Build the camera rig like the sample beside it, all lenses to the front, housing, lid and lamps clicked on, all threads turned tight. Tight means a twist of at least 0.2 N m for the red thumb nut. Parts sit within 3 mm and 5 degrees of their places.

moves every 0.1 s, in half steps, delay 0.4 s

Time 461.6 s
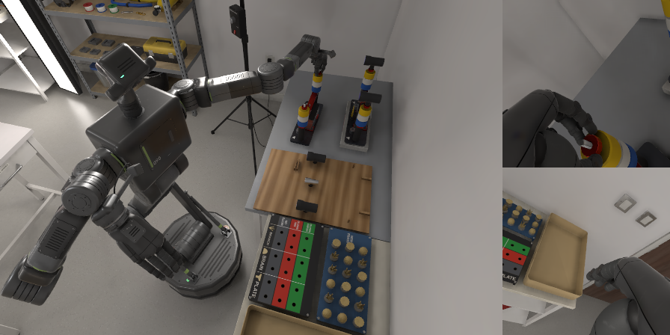C553 R438670318500600500585500447096t515488623i521606624m504606625r487607622l472604602e364673303 L572725571500600499438499422019t516470624i525433626m506439624r490460561l479461555e509674491

L499498497500554500500l500499498
L497496496500530500500t495484495r499499499
hold
hold
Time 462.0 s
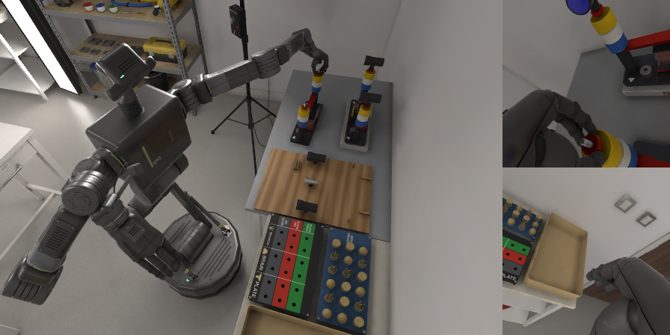C553 R437670318500600500585500447096t515488623i521606624m504606625r487607622l472604602e364673303 L572725571500600500405500468018t519469624i524432626m505440624r490459558l479460553e506665502

hold
L498498499t498491497i499508498m501503499
L498498499500502500500t500498500i500501500m500501500
Lt500501500i500499500m500499500
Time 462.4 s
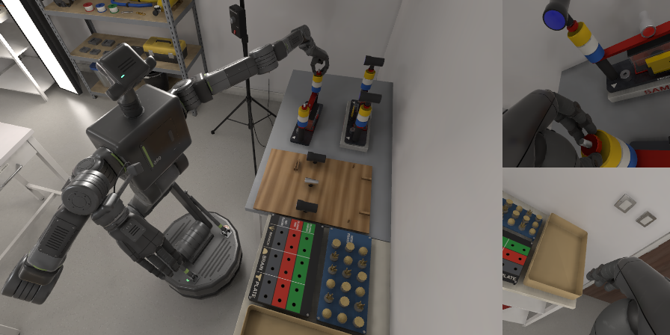C553 R437670318500600500585500447096t515488623i521606624m504606625r487607622l472604602e364673303 L572725571500600500401500486018t516469624i524433626m505439624r490458556l478458551e503665509

Lt500501500i500498500m500499500
L499498497t500502500i500497500m500498500
L499498497500492500500t500503500i500497500m500497500
L499498497500456500500t500504500i500497500m500496500e516492454
